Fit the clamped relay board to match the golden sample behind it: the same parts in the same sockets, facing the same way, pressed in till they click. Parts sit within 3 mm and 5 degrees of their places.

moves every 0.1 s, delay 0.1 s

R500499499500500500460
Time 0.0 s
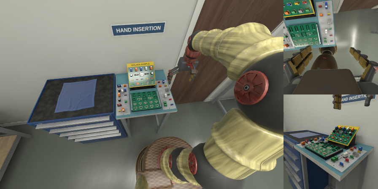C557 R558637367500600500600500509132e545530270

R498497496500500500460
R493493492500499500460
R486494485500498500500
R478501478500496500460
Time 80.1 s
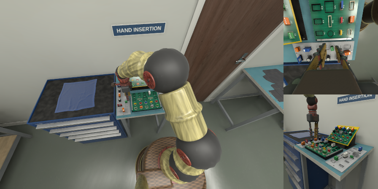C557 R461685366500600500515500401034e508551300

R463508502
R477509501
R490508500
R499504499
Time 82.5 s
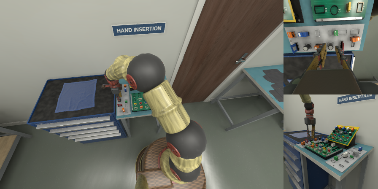C557 R447693367500600500515500401034e500557304

R501511499
R502506499
hold
hold
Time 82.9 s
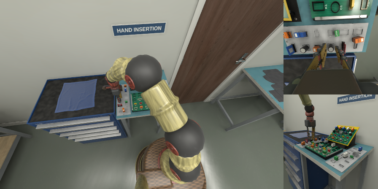C557 R447697367500600500515500401028e499558305

hold
hold
hold
hold
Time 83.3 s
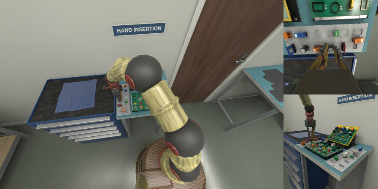C557 R447697367500600500515500401020e499558306

hold
R501491499
R502483499
R509473499
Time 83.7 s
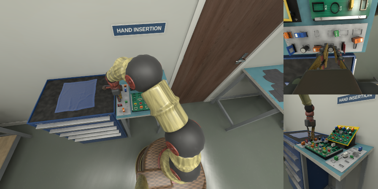C557 R447694367500600500515500401020e500557304

R519470498
R534473499
R546482499
R553492499
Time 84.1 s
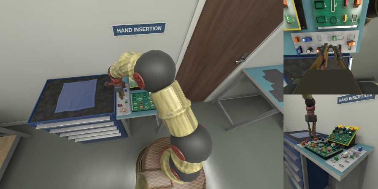C557 R459685367499600500515500401020e509550300

R552499499
R546505498
R537509499
R522511499
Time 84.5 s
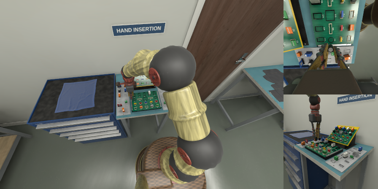C557 R476687367499600500515500401020e516547299

R510511499
R503506499
hold
hold
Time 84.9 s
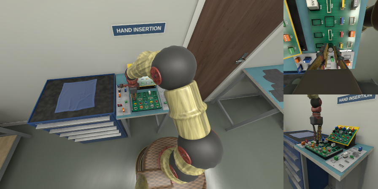C557 R479690367500600500515500401020e517548300

hold
hold
hold
hold
hold
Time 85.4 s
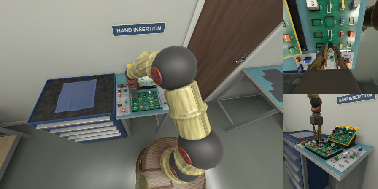C557 R479690367500600500515500401020e517548300

R501501499
R501504499
R501506499
R501506499
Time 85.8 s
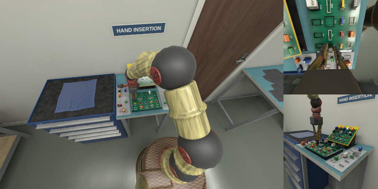C557 R479691367500600500515500401020e516549301

R502506498
R502506498
R502505498
hold
